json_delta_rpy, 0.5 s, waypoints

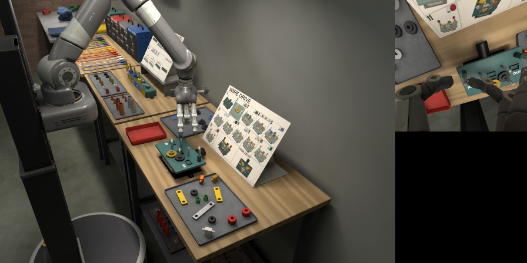R 537 -100 159, 0 -2 -100, -39 -92 2, 30, tips 0 -28 158, 30 124 158, 0 25 160, -30 124 158. Base. Camera -6 -1231 863, 40 75 -52, 89 -47 1

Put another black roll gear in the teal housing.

{"arm": {"position": {"x": 117.1, "y": 162.3, "z": -30.5}, "rotation": {"roll": 0.3, "pitch": -0.1, "yaw": 4.6}, "grip": 0.19, "thumb": {"thumb_x": 0.0, "thumb_y": 0.1, "thumb_z": 0.1}, "index": {"index_x": 0.0, "index_y": 0.4, "index_z": -0.4}, "middle": {"middle_x": 0.0, "middle_y": 0.1, "middle_z": -0.1}, "ring": {"ring_x": 0.0, "ring_y": 0.8, "ring_z": -0.8}}}
